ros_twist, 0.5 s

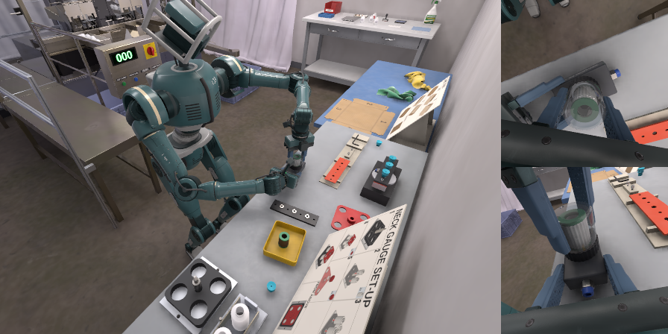R 477 138 24, -14 90 -41, 99 16 0, 56. L 471 173 67, 0 0 -100, 50 87 0, 50. Base. Camera 869 -592 754, -49 57 -65, 76 65 0

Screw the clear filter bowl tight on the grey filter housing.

right_twist: {linear: {x: 0.000, y: 0.000, z: 0.000}, angular: {x: 0.00, y: 0.00, z: 0.00}}
right_gripper: {position: 0.076}
left_twist: {linear: {x: 0.000, y: 0.000, z: 0.000}, angular: {x: 0.00, y: -0.01, z: 0.00}}
left_gripper: {position: 0.072}
cmd_vel: {linear: {x: 0.000, y: 0.000}, angular: {z: 0.000}}
